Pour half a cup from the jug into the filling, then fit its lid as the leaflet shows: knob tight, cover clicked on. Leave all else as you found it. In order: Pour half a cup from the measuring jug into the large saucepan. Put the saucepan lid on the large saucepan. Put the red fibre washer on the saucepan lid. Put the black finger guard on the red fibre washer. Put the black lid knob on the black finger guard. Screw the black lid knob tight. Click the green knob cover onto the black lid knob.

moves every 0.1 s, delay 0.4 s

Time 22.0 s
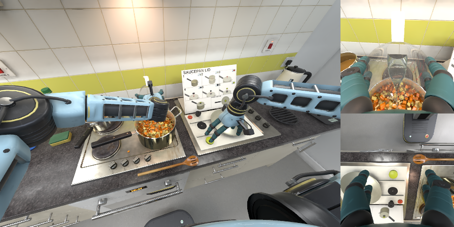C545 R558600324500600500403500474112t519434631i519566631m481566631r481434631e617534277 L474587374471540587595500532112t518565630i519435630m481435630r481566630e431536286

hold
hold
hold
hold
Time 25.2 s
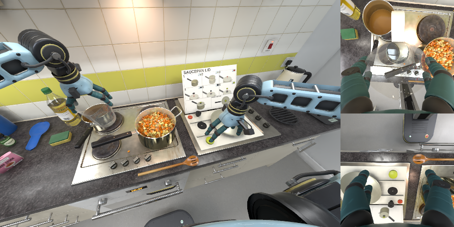C545 R558600324500600500403500474112t519434631i519566631m481566631r481434631e618534277 L420572338494597522595499531112t519565630i519435630m481435630r481566630e389531258

L436515451495496499500
L436516451495496499500
L436516452495496499500
L436517452495497499500
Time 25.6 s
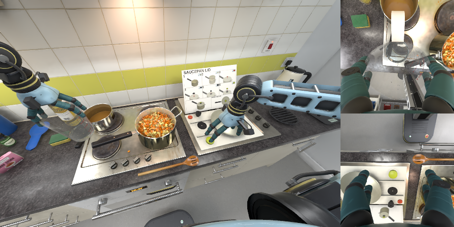C545 R558600324500600500403500474112t519434631i519566631m481566631r481434631e618534277 L399574323497599512594499533112t519565630i519435630m481435630r481566630e381535244

L438519453495497499500
L440525454495496500500
L449538460496497500500
L460553468497497500500
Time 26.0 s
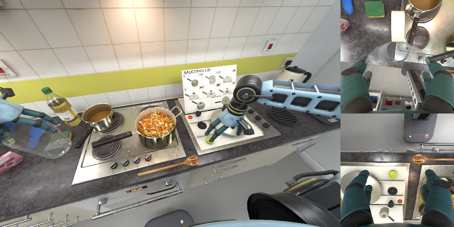C545 R558600324500600500403500474112t519434631i519566631m481566631r481434631e618534277 L378579308498600507593499536112t519565630i519435630m481435630r481566630e376541230

L476562480
L488564489
L497556495
L500545497
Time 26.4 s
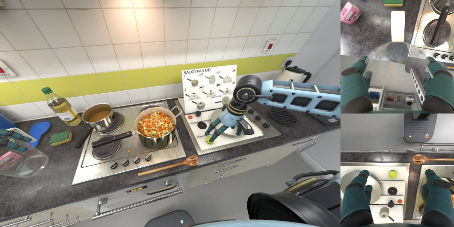C545 R558600324500600500403500474112t519434631i519566631m481566631r481434631e618534277 L359587294500600502592499539112t519565630i519435630m481435630r481566630e375546219

L501532498t499473505i501551502m501553502r501444502
L501522499
L501515499
L501512499
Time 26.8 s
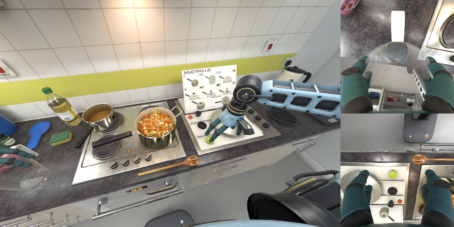C545 R558600324500600500403500474112t519434631i519566631m481566631r481434631e618534277 L353607289501600500591499541112t519565630i519435630m481435630r481566630e375550216

hold
hold
L501501499
hold
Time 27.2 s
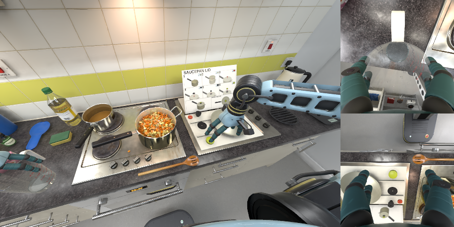C545 R558600324500600500403500474112t519434631i519566631m481566631r481434631e618534277 L353616289500600501591500541112t519565630i519435630m481435630r481566630e374551216

hold
L500499499
hold
hold
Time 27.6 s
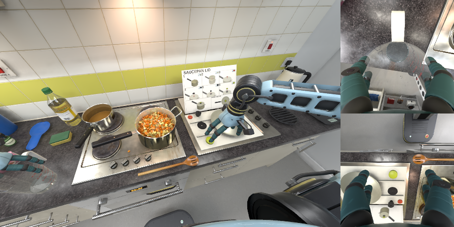C545 R558600324500600500403500474112t519434631i519566631m481566631r481434631e618534277 L353618289500600500591500541112t519565630i519435630m481435630r481566630e374551216

hold
hold
hold
hold
